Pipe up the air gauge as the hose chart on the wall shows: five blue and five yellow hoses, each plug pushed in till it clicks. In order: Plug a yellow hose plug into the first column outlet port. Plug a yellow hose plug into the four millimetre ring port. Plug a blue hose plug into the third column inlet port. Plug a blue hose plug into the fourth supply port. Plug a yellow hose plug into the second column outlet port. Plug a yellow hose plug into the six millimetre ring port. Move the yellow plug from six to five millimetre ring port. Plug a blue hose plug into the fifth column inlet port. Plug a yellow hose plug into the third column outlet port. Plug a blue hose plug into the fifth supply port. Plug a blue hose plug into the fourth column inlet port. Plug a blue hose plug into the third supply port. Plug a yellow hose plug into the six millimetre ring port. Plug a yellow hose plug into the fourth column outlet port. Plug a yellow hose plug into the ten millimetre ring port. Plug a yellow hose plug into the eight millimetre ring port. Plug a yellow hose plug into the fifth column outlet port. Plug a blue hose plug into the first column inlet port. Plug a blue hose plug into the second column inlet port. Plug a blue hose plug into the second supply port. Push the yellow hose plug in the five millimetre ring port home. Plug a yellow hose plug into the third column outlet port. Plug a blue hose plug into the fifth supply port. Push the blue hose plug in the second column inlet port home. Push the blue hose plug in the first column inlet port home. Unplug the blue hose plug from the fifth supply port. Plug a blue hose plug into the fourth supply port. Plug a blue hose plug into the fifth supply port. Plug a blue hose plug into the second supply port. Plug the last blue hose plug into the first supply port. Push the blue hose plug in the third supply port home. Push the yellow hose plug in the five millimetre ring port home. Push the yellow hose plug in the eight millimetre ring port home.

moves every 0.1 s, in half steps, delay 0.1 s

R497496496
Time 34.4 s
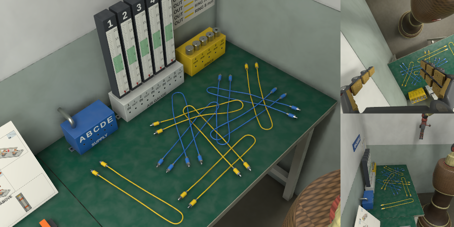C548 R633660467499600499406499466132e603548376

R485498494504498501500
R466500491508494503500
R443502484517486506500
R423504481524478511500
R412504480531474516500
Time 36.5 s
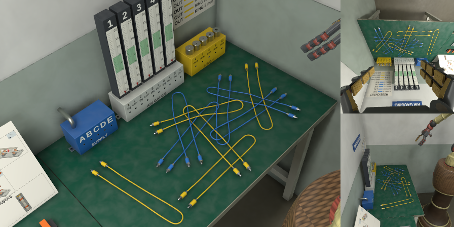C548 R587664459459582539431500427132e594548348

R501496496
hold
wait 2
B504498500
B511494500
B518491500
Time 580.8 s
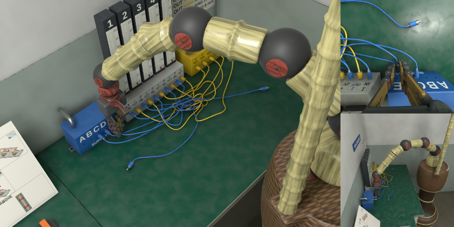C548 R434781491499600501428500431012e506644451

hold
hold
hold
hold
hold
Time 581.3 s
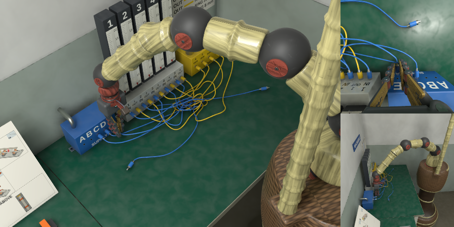C548 R434781491499600501428500431012e506644451

hold
R499496504
R495494507
R493494509
R491494511
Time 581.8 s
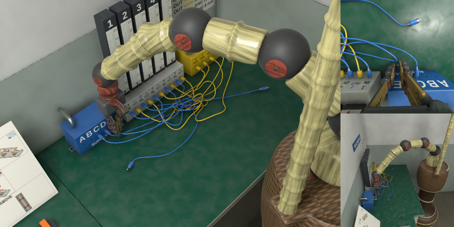C548 R433781492499600501428500431012e506645451

R491494511
R490492514
R486492516502502502500
R483490521
hold
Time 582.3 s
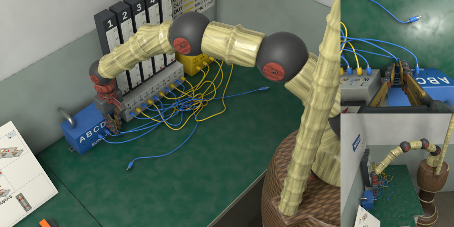C548 R431781494501600500428500431012e505649453

R490492514
R499492504
R506494497
R507496495
hold
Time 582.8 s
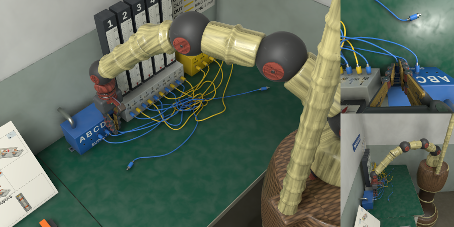C548 R430781495499600501428500431012e505649453

R506494497
hold
R506494497500500500510
R506494497500500500506
hold
hold
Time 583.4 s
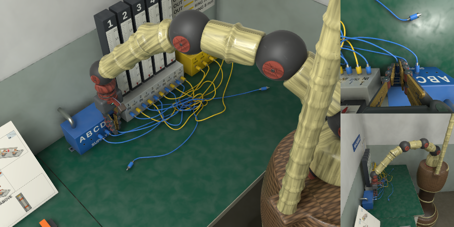C548 R430781495499600501428500431013e505647452

hold
hold
hold
hold
hold
hold
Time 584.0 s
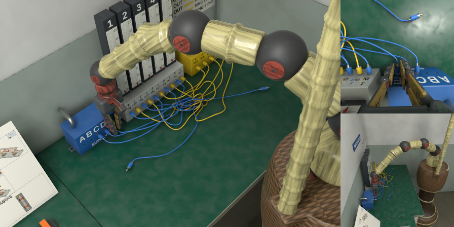C548 R431781495499600501427500431018e505647452

R503474495
R505450491500498500514
R506440485500494500500
R511448478500486500500
R514460468500468500500
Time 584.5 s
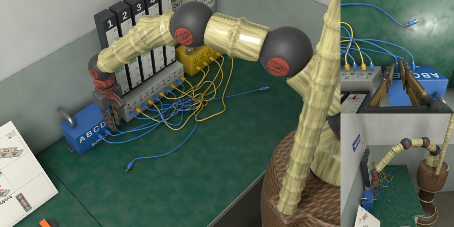C548 R431772492499600501430500429018e507641451

R513470460502452500500
R514480456502442500500
R516484453500436500500
R518490453500432500500
R516492455500432500500
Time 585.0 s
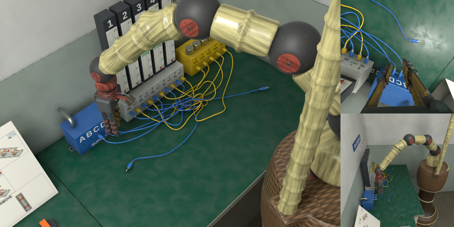C548 R434767481497600501473500404032e509630445

R516494457500432500500
R514494458498432502500
R514496458498432502500
R516498455500432500500
R516500453500432500500
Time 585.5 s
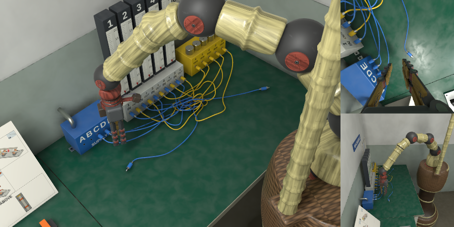C548 R438766470496600499536500407032e511625440

R516500453500434500500
R518506455498440500500
R514508458498448500500
R513516464498460500500
R510520470500474500500
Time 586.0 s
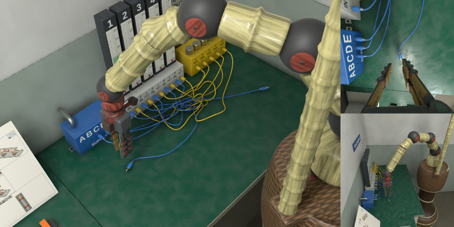C548 R441769458497600496580500440032e511623435

R510530482500488500500
R507532491
R504520497
hold
R502496498
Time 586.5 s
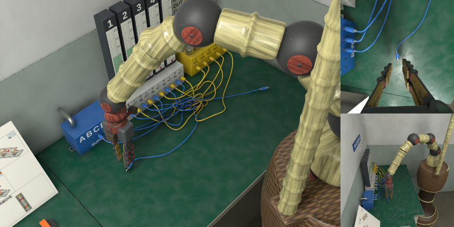C548 R442776455497600496585500447032e509627433

R504496497
hold
hold
R510514511500496500494
R517532522500492500500
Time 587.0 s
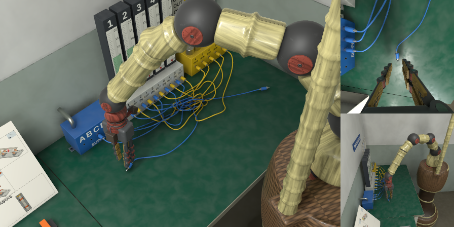C548 R442776455497600496585500447032e509627433

R522548525500490500500
R517550522500490502500
R514546512
R508532503
R504516499
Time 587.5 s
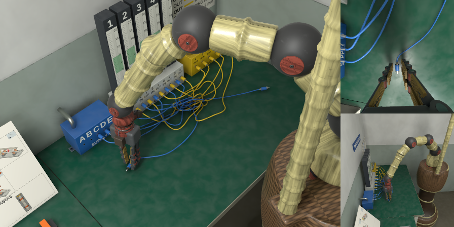C548 R446789460498600495588500453026e507635438

hold
hold
R502498500500498500474
hold
hold
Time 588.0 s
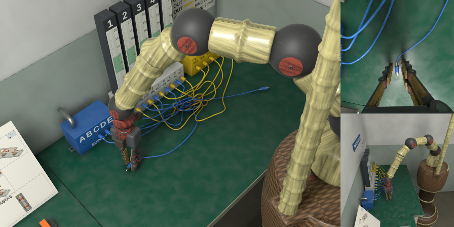C548 R446790460498600495589499454026e507637439

hold
hold
hold
hold
hold
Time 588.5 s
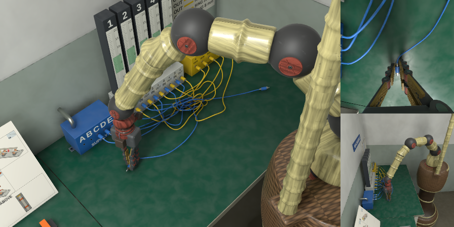C548 R446791460498600495589500454013e507637439

hold
hold
R504474497500502500500
R502454498500508500500
R489446495500524502500
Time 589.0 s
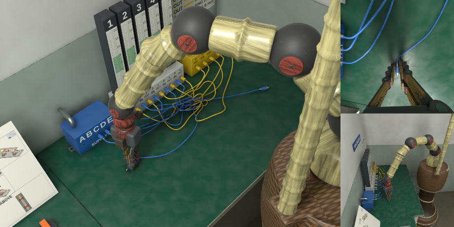C548 R446788460497600495588500453012e507636438

R481458491500542500500
R468472488500552500500
R464484487500556500500
R464486487500558500500
R466484489500560500500
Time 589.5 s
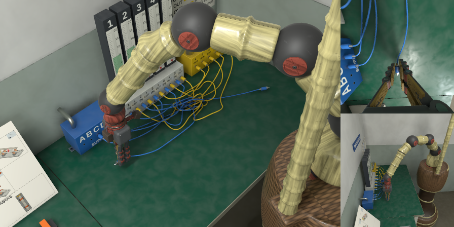C548 R438780458496600497560500420012e507631435

R468484486498560502500
R468486486498560502500
R466486491500562502500
R467488499500562500500
R473492510500562500500
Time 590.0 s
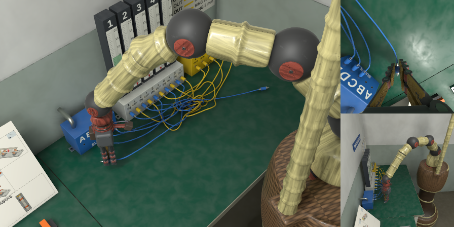C548 R429777455495600500507500400012e504633432

R477496523500560502500
R482498533498560502500
R487498536498560502500
R485498538500558502500
R485502538500554500500
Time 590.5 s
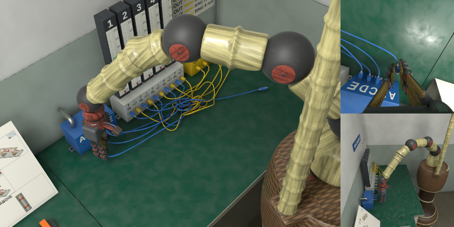C548 R423778463496600502452499412012e502638434

R482504541500544500500
R478508542502534502500
R480510533502520502500
R483506525
R492502513
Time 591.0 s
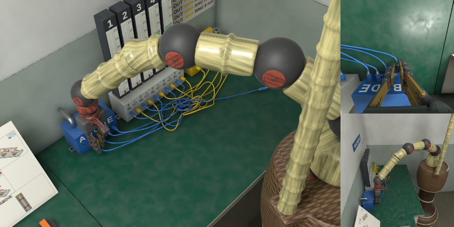C548 R417781474497600504427500431012e499647439

R497498505
Re487516506
hold
hold
hold
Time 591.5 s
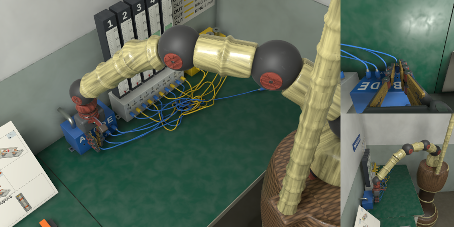C548 R416781475496600504428500431012e498649440

R501496504498500500500
R495496507498502498500
R491496509
R491496511500500500500
R491492511
